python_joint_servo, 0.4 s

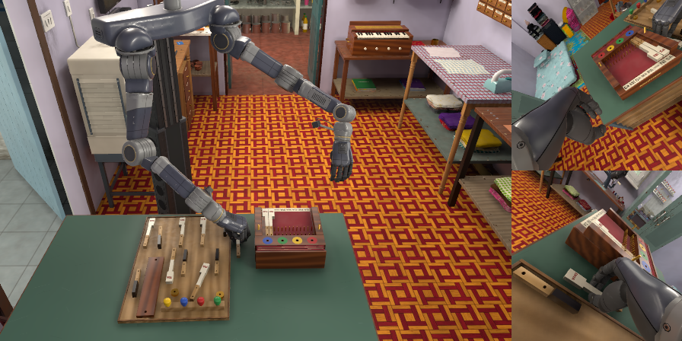R joints 49 21 -58 60 58 -47 -65, 503 -179 841, 4 5 -100, 69 72 7, 9, tips 15 34 124, 24 58 125, 7 58 125, -10 41 65, -21 39 59. L joints 23 63 -62 31 79 -62 -52, 647 198 990, -13 5 -99, -64 76 12, 20, tips 15 -29 124, 21 -64 125, 4 -64 126, -12 -65 122, -28 -67 109. Torso joints 778. Base. Camera 1282 -954 1890, -55 62 -56, 75 67 0
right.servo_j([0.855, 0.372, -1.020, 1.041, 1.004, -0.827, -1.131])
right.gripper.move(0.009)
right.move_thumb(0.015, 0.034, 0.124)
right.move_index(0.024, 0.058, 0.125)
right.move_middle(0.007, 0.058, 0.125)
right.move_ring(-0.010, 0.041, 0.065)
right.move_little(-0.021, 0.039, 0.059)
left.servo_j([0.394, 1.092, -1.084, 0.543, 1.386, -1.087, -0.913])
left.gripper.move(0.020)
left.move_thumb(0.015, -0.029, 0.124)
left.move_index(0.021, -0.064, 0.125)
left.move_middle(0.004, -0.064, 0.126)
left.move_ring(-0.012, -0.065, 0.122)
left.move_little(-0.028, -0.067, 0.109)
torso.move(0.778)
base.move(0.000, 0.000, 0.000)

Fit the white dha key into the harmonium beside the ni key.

right.servo_j([0.871, 0.364, -1.022, 1.072, 0.984, -0.846, -1.115])
right.gripper.move(0.000)
right.move_thumb(0.016, 0.046, 0.121)
right.move_index(0.022, 0.052, 0.123)
right.move_middle(0.006, 0.052, 0.123)
right.move_ring(-0.010, 0.041, 0.061)
right.move_little(-0.020, 0.040, 0.055)
left.servo_j([0.394, 1.092, -1.084, 0.544, 1.386, -1.088, -0.912])
left.move_thumb(0.015, -0.030, 0.125)
left.move_middle(0.004, -0.065, 0.125)
